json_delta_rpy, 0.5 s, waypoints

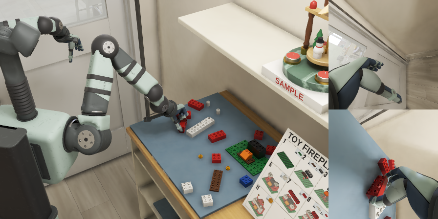R 401 -431 35, 2 -42 -91, 100 4 1, 39, tips 13 5 104, 13 76 105, 5 37 60, -8 34 53. L 516 59 234, 0 0 -100, -100 0 0, 81, tips 13 10 103, 18 -89 104, 3 -89 105, -11 -90 102. Base. Camera -806 -761 1063, 75 25 -61, 28 -96 -5

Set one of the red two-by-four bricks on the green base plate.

{"right": {"position": {"x": 0.5, "y": 0.4, "z": 25.4}, "grip": 0.30, "thumb": {"thumb_x": 0.9, "thumb_y": 15.6, "thumb_z": -1.0}, "index": {"index_x": 1.1, "index_y": -15.0, "index_z": -0.4}, "middle": {"middle_x": 0.0, "middle_y": 0.0, "middle_z": -4.7}, "ring": {"ring_x": 0.0, "ring_y": 0.0, "ring_z": -3.2}}, "left": {"position": {"x": -0.1, "y": 0.2, "z": 0.1}, "rotation": {"roll": 0.1, "pitch": 0.0, "yaw": 0.0}}}
